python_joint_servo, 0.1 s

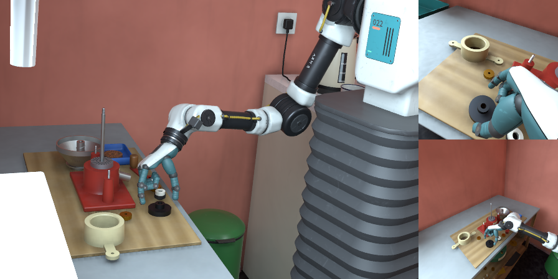R joints 7 15 93 33 -58 15, 506 -250 47, 7 45 -89, 99 -16 0, 48, tips 15 4 124, 15 90 125, 6 44 74, -10 40 66, -22 39 59. Torso joints 412. Base. Camera 1273 969 714, -56 -76 -33, -82 57 8
arm.servo_j([0.126, 0.268, 1.624, 0.569, -1.020, 0.270])
arm.gripper.move(0.048)
arm.move_thumb(0.015, 0.004, 0.124)
arm.move_index(0.015, 0.090, 0.125)
arm.move_middle(0.006, 0.044, 0.074)
arm.move_ring(-0.010, 0.040, 0.066)
arm.move_little(-0.022, 0.039, 0.059)
torso.move(0.412)
base.move(0.000, 0.000, 0.000)

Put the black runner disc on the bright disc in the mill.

arm.servo_j([0.123, 0.261, 1.597, 0.576, -0.992, 0.251])
arm.move_little(-0.021, 0.039, 0.059)
